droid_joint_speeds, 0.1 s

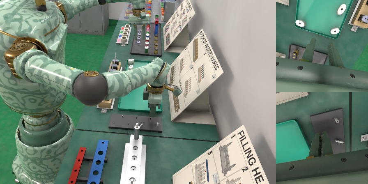R joints 112 45 -107 92 125 -95 83, 560 -260 50, -1 -1 -100, -15 -99 1, 5. L joints 113 49 -86 99 -118 112 -81, 542 233 170, 7 -12 -99, -99 8 -8, 30. Torso joints 226. Base. Camera 411 -941 678, 10 79 -60, 100 -8 5

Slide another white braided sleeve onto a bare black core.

[0.00, 0.00, 0.00, 0.00, 0.00, 0.00, 0.00, 0.94, 0.00, 0.00, 0.00, 0.00, 0.00, 0.00, 0.00, 0.72, 0.000, 0.000, 0.000, 0.00]
